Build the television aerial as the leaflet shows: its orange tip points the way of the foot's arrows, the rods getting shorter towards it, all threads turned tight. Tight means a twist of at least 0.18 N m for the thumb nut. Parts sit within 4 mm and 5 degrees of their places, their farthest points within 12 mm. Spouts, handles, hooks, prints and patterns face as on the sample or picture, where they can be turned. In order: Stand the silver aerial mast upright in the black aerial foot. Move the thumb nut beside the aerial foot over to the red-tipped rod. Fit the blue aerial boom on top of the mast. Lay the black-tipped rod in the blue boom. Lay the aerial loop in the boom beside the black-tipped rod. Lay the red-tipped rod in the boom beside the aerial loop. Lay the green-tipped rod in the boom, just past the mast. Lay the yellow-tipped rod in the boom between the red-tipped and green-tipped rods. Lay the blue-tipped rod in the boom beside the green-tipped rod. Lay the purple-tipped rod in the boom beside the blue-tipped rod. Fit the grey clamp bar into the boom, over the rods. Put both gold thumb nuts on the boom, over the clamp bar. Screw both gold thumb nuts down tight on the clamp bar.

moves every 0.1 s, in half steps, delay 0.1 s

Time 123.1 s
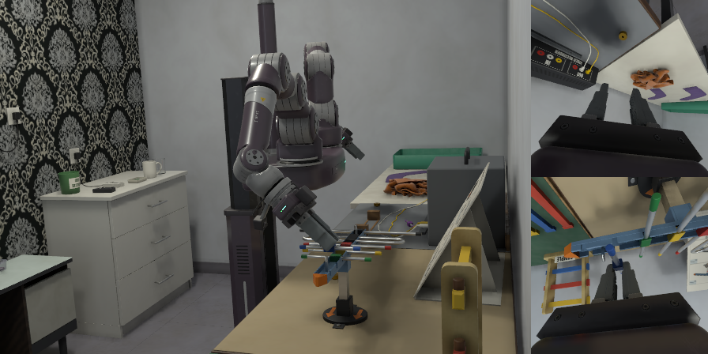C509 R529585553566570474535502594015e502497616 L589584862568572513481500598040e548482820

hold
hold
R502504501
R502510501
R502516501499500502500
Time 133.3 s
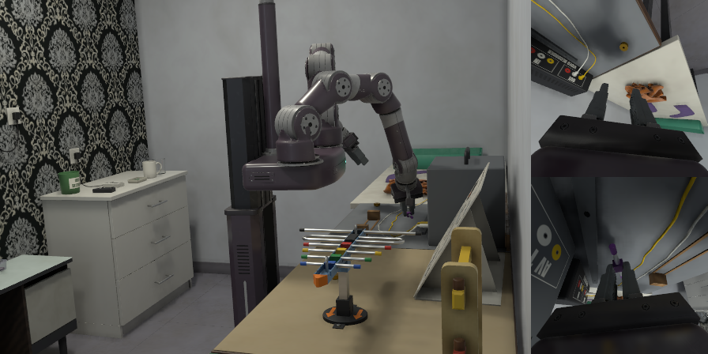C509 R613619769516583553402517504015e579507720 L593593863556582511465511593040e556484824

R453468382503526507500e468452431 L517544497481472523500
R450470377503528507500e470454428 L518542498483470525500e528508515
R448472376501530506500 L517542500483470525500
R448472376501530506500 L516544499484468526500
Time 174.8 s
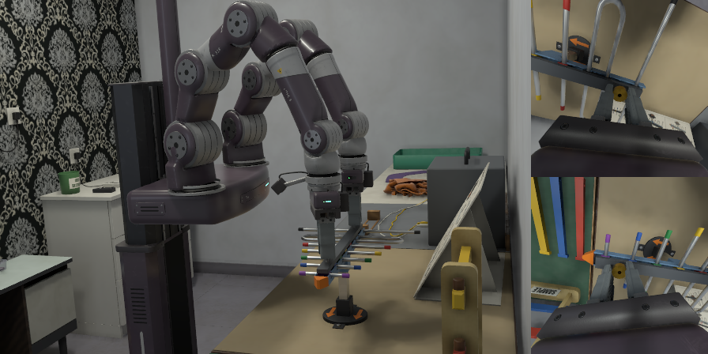C509 R523589548499600501498499600024e493474569 L548591614500600500521500598024e520477645

L500500503
hold
hold
R499502504500544500500 L499502502500544500500
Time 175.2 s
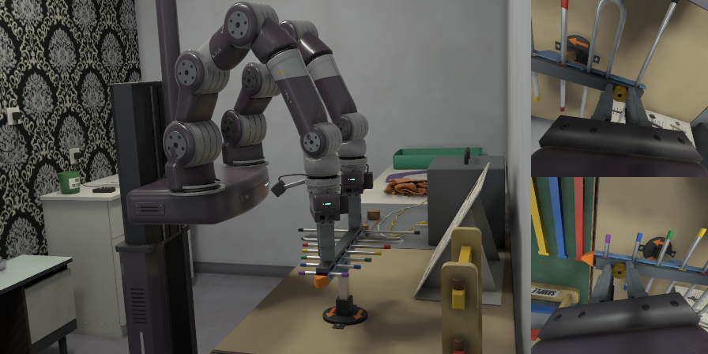C509 R523590548499600501498499600024e494474569 L548591614500600500521500598024e520477645

R499500504500588500500 L499502502500588500500
R498500503500606500500 L500502503500604500500
R498500503500608500500 L500502503501606498500
R498500503498608499500 L500502503501608498500
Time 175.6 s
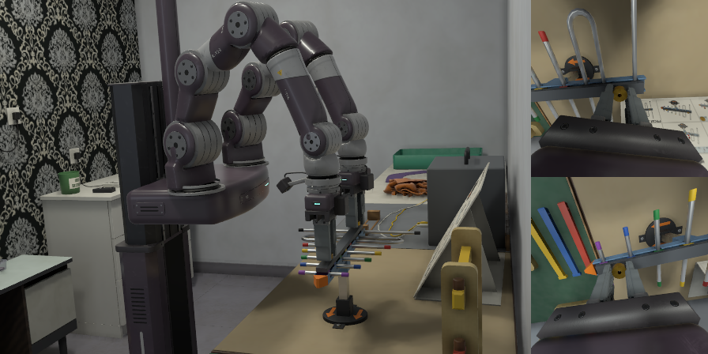C509 R523590548499600501556500583024e493474570 L548591614500600499573500568024e520477645

R498500503498608499500 L500502503501608498500
R498500503500606500500 L500502503501608498500
R498500503500606500500 L499502504501608498500
R499500502498608499500 L499502504501608498500
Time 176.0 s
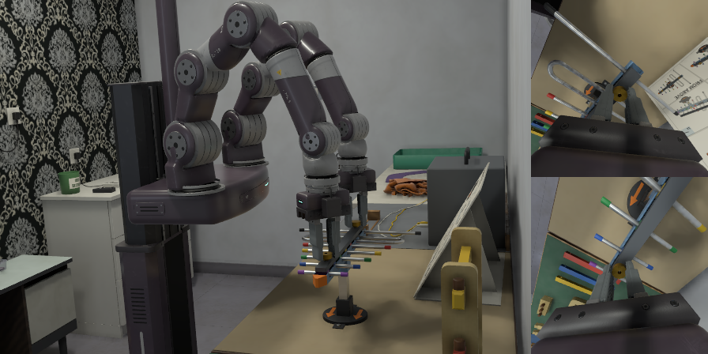C509 R523590549499600500598501519024e493473570 L548591614500600499600500495024e520478645

R498500503498608499500 L499502504501608498500
R496500502498608499500 L499500504501608498500
R497500500500608497500 L499500504501608498500
R499500502500608497500 L499502504501608498500
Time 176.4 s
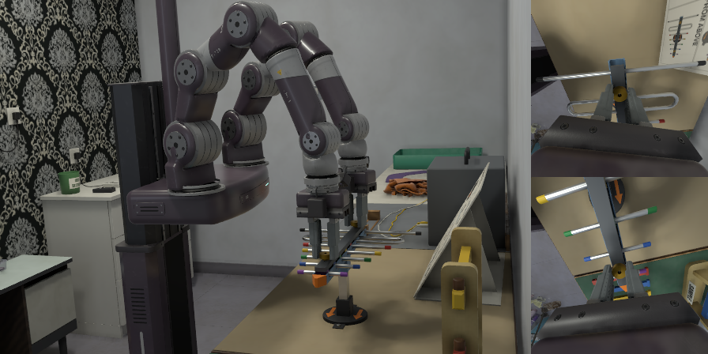C509 R523590549499600499582500442024e493473570 L548591614500600499566500425024e520478645

R499500502498608499500 L499502504501608498500
R499500502498608499500 L499502504501608498500
R499500502500608497500 L499500502501608498500
R499500502500608497500 L499500502501608498500
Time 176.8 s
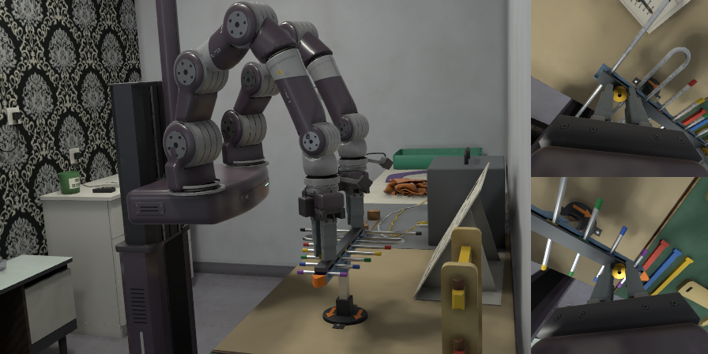C509 R523590549499600499516499401024e493474570 L548591614500600499492499400024e520478645

R499498502500600497500 L499502502501600498500
R499498502500562500500 L499502502500562500500
R499498502500524500500 L499500502500524500500
hold
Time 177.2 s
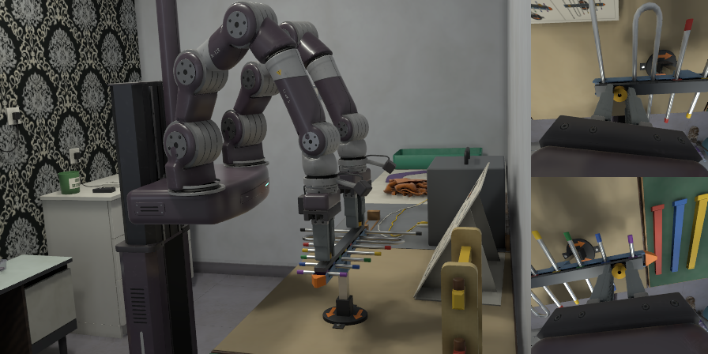C509 R523590549499600499460499409024e493474570 L548591614500600500440500420024e520478645

hold
R499500502500500500510 L499500502500500500510
R499500502500500500508 L499500502500500500508
hold
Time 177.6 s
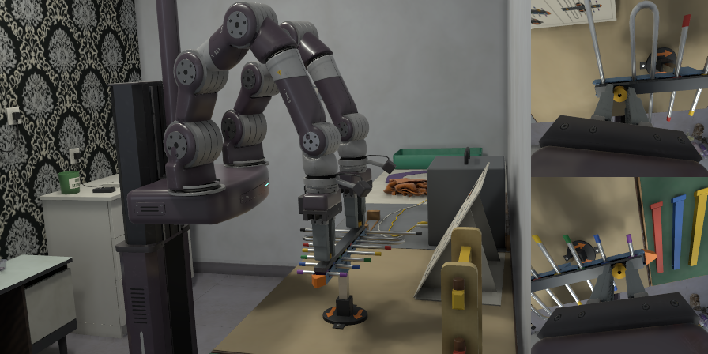C509 R523590549499600499459499409034e493474570 L548591614500600500439500421035e520478645

hold
R500496503500492500500 L498498503500492500500
R500496503500454500500 L498498503500454500500
R499498502500414500500 L499498502500414500500
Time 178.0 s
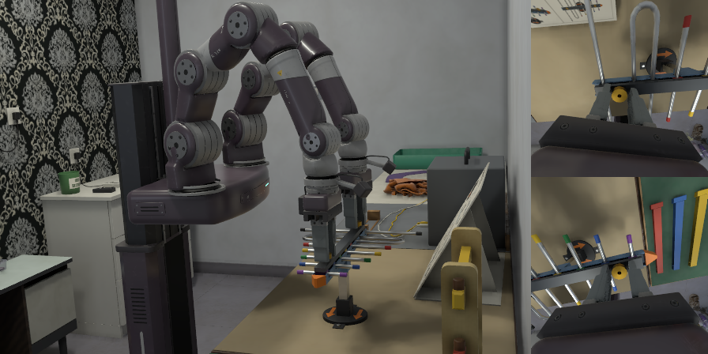C509 R523590549499600500465499406032e493474570 L548592614500600500444500417032e520478645

R498500503500394500500 L499498502500394500500
R498498503500390500500 L499500502500390500500
R499498502499390502500 L498500503500390500500
R499498502499390502500 L498498503500390500500
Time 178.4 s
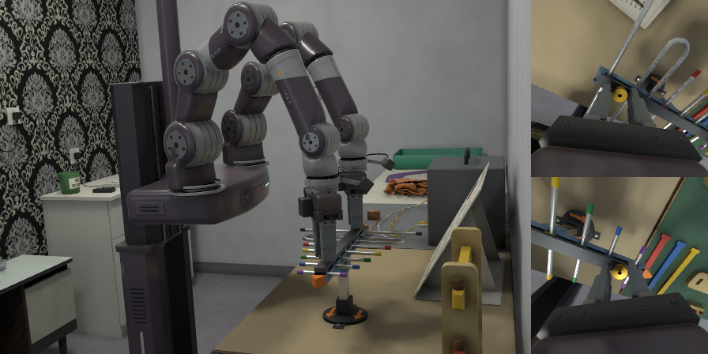C509 R523590549499600499541500409032e493474570 L548592614500600500519500402032e520478645

R499498502500390503500 L499498502497392500500
R498498503502390501500 L499498502497392500500
R498498503500390500500 L499498502500390500500
R499498502499390502500 L499498502500390500500
